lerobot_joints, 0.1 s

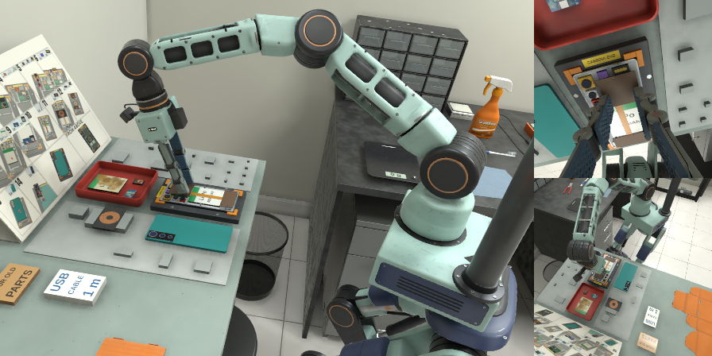R joints 4 59 48 61 -35 94 16, 548 161 869, -31 -12 -94, 35 -94 0, 30. Torso joints 254. Base. Camera 51 847 1444, 33 -77 -55, -88 -46 11
{"j1.pos": 4.3, "j2.pos": 58.8, "j3.pos": 47.5, "j4.pos": 61.2, "j5.pos": -35.1, "j6.pos": 94.0, "j7.pos": 16.5, "grip.pos": 22, "t1.pos": 254.4, "forward.pos": 0.0, "left.pos": 0.0, "turn_left.pos": 0.0}

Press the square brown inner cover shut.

{"j1.pos": 4.7, "j2.pos": 60.3, "j3.pos": 48.6, "j4.pos": 61.4, "j5.pos": -36.6, "j6.pos": 93.5, "j7.pos": 17.1, "grip.pos": 22, "t1.pos": 252.9, "forward.pos": 0.2, "left.pos": 0.1, "turn_left.pos": 0.0}
